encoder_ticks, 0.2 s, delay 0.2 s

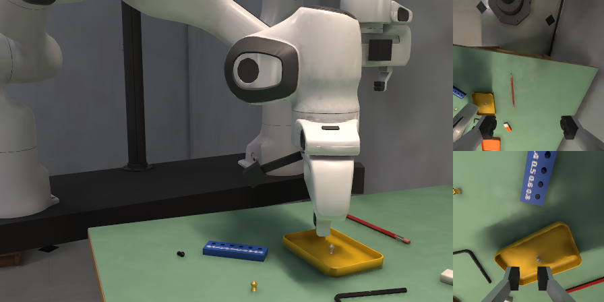R joints 16 48 15 80 -14 54 -23, 712 -25 58, 1 0 -100, -84 54 -1, 22. L joints 16 -3 2 130 0 54 18, 542 197 225, 0 0 -100, 0 100 0, 80. Camera 1219 -450 294, -86 47 -21, 48 88 0
2230,2595,2218,2955,1888,2658,1789,22,2233,2009,2074,3525,2050,2658,2258,80

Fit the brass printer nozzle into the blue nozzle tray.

2137,2564,2229,3012,1885,2638,1634,22,2233,2009,2075,3525,2050,2658,2258,80
